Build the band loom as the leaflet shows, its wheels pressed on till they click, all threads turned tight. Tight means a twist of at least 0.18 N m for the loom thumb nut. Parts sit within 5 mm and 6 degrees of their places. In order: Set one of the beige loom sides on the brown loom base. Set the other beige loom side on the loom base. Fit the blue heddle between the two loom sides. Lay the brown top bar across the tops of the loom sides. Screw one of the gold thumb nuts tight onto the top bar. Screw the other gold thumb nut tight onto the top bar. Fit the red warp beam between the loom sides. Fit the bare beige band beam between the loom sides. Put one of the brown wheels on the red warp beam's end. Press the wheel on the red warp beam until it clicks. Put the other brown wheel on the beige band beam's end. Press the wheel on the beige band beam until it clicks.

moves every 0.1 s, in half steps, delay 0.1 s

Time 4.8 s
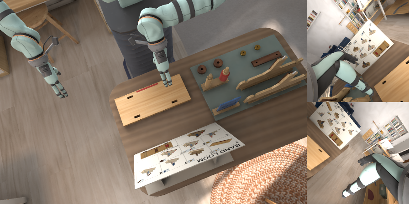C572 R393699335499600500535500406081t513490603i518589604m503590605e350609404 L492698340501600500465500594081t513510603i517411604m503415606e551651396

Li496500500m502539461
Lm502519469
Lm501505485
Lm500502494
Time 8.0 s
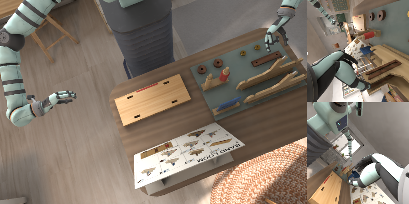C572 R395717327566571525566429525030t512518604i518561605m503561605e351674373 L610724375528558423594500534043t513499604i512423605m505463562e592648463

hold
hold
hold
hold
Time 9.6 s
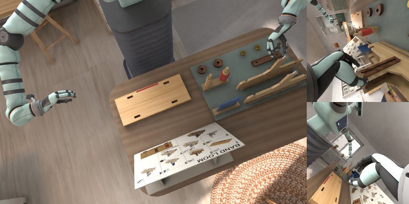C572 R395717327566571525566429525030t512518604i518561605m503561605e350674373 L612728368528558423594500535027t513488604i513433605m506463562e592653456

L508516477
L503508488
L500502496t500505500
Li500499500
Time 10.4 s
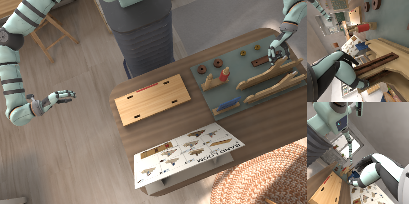C572 R395717327566571525566429525030t512518604i518561605m503561605e350674373 L614732363529557423594500535036t513494604i512427605m505463562e590659449

hold
hold
Lt500496500i500504500
Lt500495500i500505500
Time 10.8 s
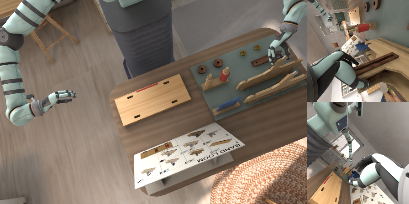C572 R395717327566571525566429525030t512518604i518561605m503561605e350674373 L614732363529557423594500535036t513494604i512427605m505463562e590659449

Lt500495500i500505500
Lt500496500i500505500
Lt500496500i500505500
Lt500496500i500505500
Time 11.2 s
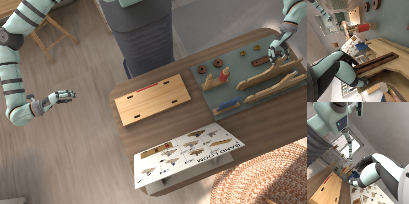C572 R395717327566571525566429525030t512518604i518561605m503561605e350674373 L614732363529557423594500535028t513489604i512434605m505463562e590659449

Lt500496500i500505500
Lt500496500i500501500
Lt500498500i501503500
Lt502479495i503521494m500500498
Lt503463487i505537485m500500497
Lt505456479i507543477
Lm500500497
Lt505455478i507543476m500500497
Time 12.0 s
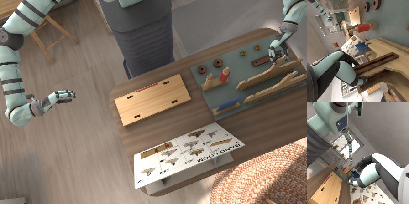C572 R395717327566571525566429525030t512518604i518561605m503561605e350674373 L614732363529557423594500535021t513484604i514438605m505463560e590659449

Lt505456478
Lm500500497
hold
L499494502
L499488502m500500498
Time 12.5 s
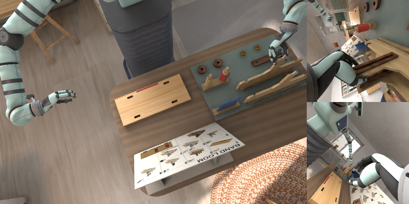C572 R395717327566571525566429525030t512518604i518561605m503561605e350674373 L614732363529557423594500535020t513483604i512437605m505463556e590659449

L499478502
L496460502
L491438499t505458479m500499498
L478422493
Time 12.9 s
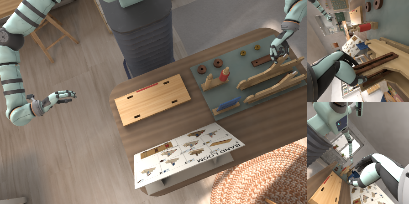C572 R395717327566571525566429525030t512518604i518561605m503561605e350674373 L614727363529558423594500535020t513482604i512437605m505463554e591656451

L464412486
L449410479
L435412475
L423420472
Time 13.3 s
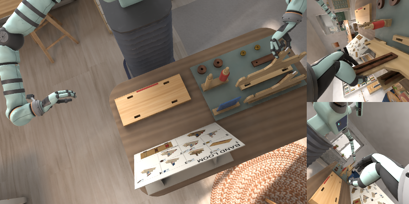C572 R395717327566571525566429525030t512518604i518561605m503561605e350674373 L607710360529557423594500535020t513482604i512437605m505462552e591644456

L412430470
L405440470
L401446469
L398456470
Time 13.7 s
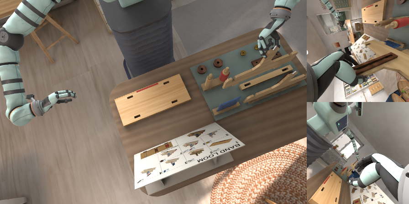C572 R395717327566571525566429525030t512518604i518561605m503561605e350674373 L588695353529557424594500535020t513482604i512437605m505462552e589635458

L395462471
L395468471
L392474471
L390480472
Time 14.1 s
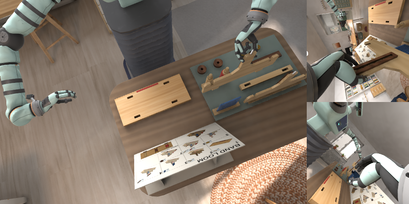C572 R395717327566571525566429525030t512518604i518561605m503561605e350674373 L565687346529557424594500535020t513482604i512437605m505462552e586628451

L390486472
L390492475e475498432
L389498476
L391504477
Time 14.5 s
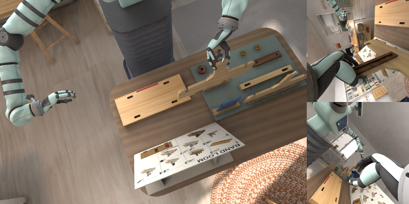C572 R395717327566571525566429525030t512518604i518561605m503561605e350674373 L540684339529558424594500535020t513482604i512437605m505462552e580624437

L393510478
L393516478
L393526481
L397536486
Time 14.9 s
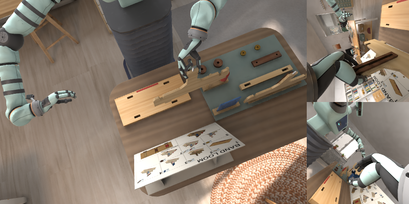C572 R395717327566571525566429525030t512518604i518561605m503561605e350674373 L515687333529558424594500535020t513482604i512437605m505462552e571627419

L402544489e439542428
L407554493e436550433
L415566495e441564441
L428574501
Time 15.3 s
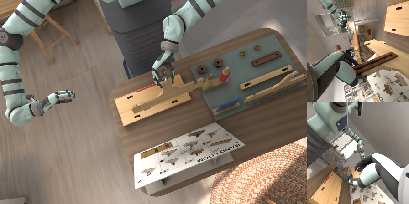C572 R395717327566571525566429525030t512518604i518561605m503561605e350674374 L492698329529558424594500535020t513482604i512437605m505462552e558636403

L445576505
L462574507
L476568508
L487556509e481548493
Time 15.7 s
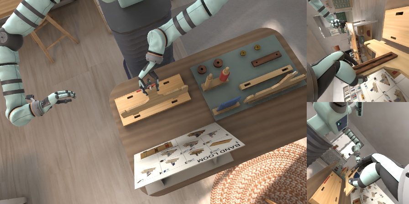C572 R395717327566571525566429525030t512518604i518561605m503561605e350674374 L479715329529558424594500535020t513482604i512437605m505462552e548653395

L496540507
L500526504
L502512504
L502504504
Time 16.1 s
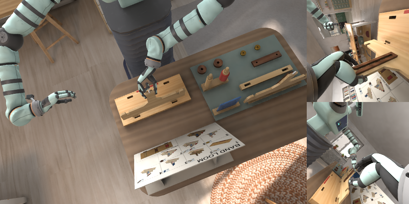C572 R395717327566571525566429525030t512518604i518561605m503561605e350674374 L477726330529557423594500535020t513482604i512437605m505462552e546662394

hold
hold
hold
hold
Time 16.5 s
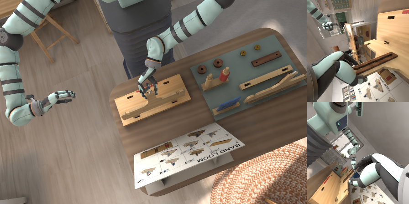C572 R395717327566571525566429525030t512518604i518561605m503561605e350674374 L477727330529557423594500535020t513482604i512437605m505462552e546663394

hold
L502494504
hold
hold
L498502506501502498500
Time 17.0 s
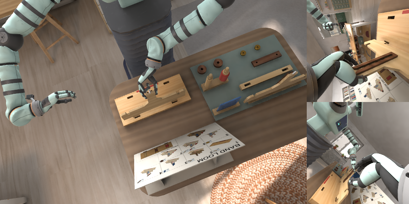C572 R395717327566570525566429525030t512518604i518561605m503561605e350674374 L477726330529557423594500535020t513482604i512437605m505462552e546662394

L497510508501504498500
L498508506
L501504503
L505500489508500503500
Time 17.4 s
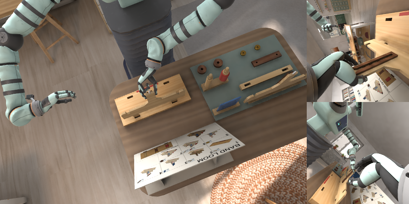C572 R395717327566570525566429525030t512518604i518561605m503561605e350674374 L477729330528558423594499533020t513482604i512437605m505462552e546663394

L511498476517500506500
L514496471519500507500
L514496471519500507500t504458479i508545475
L514498471519500507500
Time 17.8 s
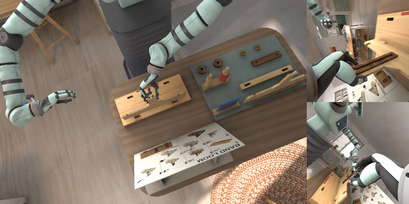C572 R395717327566571525566429525030t512518604i518561605m503561605e350674374 L479729325525568431594499533020t513482604i512437605m505462552e544660393

L515500469517500506500
L514502471516500505500
L513500473513500506500
L510500478509500504500
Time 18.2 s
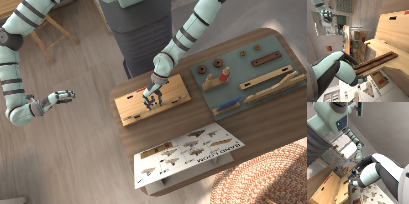C572 R395717327566571525566429525030t512518604i518561605m503561605e350674374 L481731318522577440594499533020t513482604i513437605m505462552e539653391

L507498485506500502500
hold
L502496501
hold
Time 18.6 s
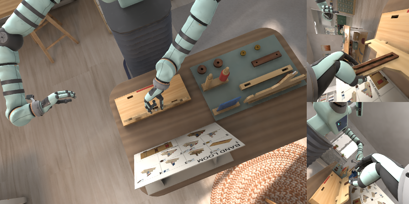C572 R395717327566570525566429525030t512518604i518561605m503561605e350674374 L482731314520580443594499533020t512482604i513437605m505462552e535651390

L502496504
hold
L502492504
L502490504
L501484506498500499500
L499482509497500498500
